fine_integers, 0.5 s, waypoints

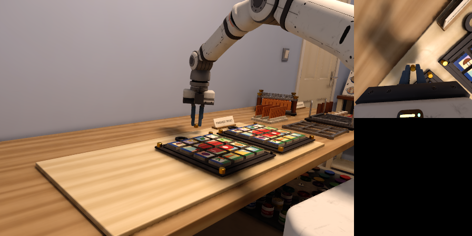R 756 -155 57, 1 0 -100, -59 -81 0, 15. Base. Camera -15 506 292, 79 -58 -21, -58 -81 6
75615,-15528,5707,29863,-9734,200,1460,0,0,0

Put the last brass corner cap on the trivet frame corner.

60489,-17886,6624,24932,-19092,153,800,5,0,0
